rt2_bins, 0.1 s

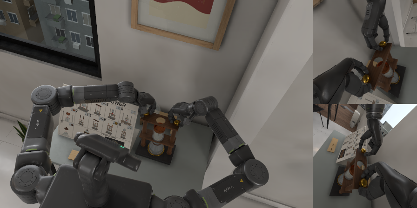R 497 -186 1046, 0 -1 -100, 48 88 -1, 27, tips 15 26 125, 24 68 125, 6 68 126, -9 40 63, -22 40 58. L 513 -37 1047, 0 0 -100, -76 65 0, 28, tips 15 -25 124, 24 -69 126, 6 -68 125, -10 -40 64, -22 -39 58. Base. Camera -253 -151 2037, 64 6 -76, 20 -98 9

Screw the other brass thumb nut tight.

0 128 128 128 128 128 167 183 128 128 128 128 128 128 128 128 128 128 128 128 128 128 129 128 128 128 128 128 167 182 128 128 128 128 128 128 128 128 128 128 128 128 128 128 128 128 128 128
